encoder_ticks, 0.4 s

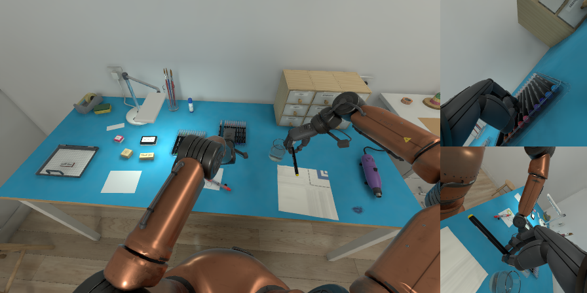R joints 51 56 66 83 145 -69 106, 504 -220 940, 0 -1 -100, 3 100 -1, 6, tips 12 28 105, 19 46 105, 5 47 105, -8 36 46. L joints -20 86 -20 68 23 -42 -13, 718 0 769, 59 -1 -81, -81 2 -59, 0, tips 18 -37 68, 14 -40 105, 5 -37 63, -8 -34 55. Torso joints 73. Camera 58 6 1459, 65 5 -76, 8 -100 0
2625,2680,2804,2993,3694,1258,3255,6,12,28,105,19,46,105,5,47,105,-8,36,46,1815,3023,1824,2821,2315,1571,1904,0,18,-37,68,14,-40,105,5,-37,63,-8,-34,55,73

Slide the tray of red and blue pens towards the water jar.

2625,2680,2804,2993,3694,1258,3255,0,15,39,102,19,41,103,5,42,103,-8,36,46,1805,3017,1827,2853,2318,1548,1908,0,18,-37,68,14,-40,104,5,-36,63,-8,-34,55,73
